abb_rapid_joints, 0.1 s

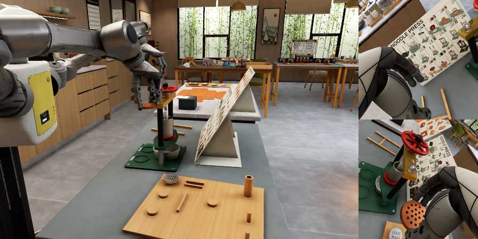R joints 106 91 -84 136 102 -50 22, 511 -204 296, 2 1 -100, 66 75 2, 49, tips 13 17 134, 26 82 135, 7 82 135, -11 46 60. L joints 76 89 -46 106 -84 75 -160, 553 303 333, 0 0 -100, -94 34 0, 49, tips 13 -18 134, 25 -83 136, 7 -84 135, -11 -43 71. Torso joints 595. Base. Camera 508 -1041 492, 12 95 -29, 99 -13 -1
T_ROB_R: MoveAbsJ [106.0,90.8,-83.9,136.4,102.2,-49.6,22.2], vmax, fine, tool0;
T_ROB_R: g_MoveTo 48.9;
T_ROB_R: Set_thumb [13.0,16.8,134.1];
T_ROB_R: Set_index [26.1,81.8,135.3];
T_ROB_R: Set_middle [6.9,82.0,135.3];
T_ROB_R: Set_ring [-10.8,46.2,60.3];
T_ROB_L: MoveAbsJ [75.6,89.0,-46.4,105.7,-83.5,74.5,-160.5], vmax, fine, tool0;
T_ROB_L: g_MoveTo 48.7;
T_ROB_L: Set_thumb [13.3,-18.4,134.3];
T_ROB_L: Set_index [25.3,-82.8,135.8];
T_ROB_L: Set_middle [6.7,-83.6,135.4];
T_ROB_L: Set_ring [-10.7,-43.4,70.9];
Set_torso [595.2];
Set_base [0.0,0.0,0.0];

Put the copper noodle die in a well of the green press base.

T_ROB_R: MoveAbsJ [109.5,85.2,-80.9,135.8,103.1,-52.2,28.3], vmax, fine, tool0;
T_ROB_R: g_MoveTo 33.8;
T_ROB_R: Set_thumb [14.1,29.1,132.1];
T_ROB_R: Set_index [25.4,75.8,134.4];
T_ROB_R: Set_middle [6.6,75.7,134.2];
T_ROB_R: Set_ring [-10.8,46.3,60.2];
T_ROB_L: MoveAbsJ [75.6,89.0,-46.4,105.7,-83.5,74.4,-160.5], vmax, fine, tool0;
T_ROB_L: g_MoveTo 48.4;
T_ROB_L: Set_thumb [13.1,-17.8,134.3];
T_ROB_L: Set_index [25.3,-82.7,135.8];
T_ROB_L: Set_middle [6.7,-83.7,135.6];
T_ROB_L: Set_ring [-10.8,-43.9,70.4];
Set_base [0.0,-0.1,0.0];
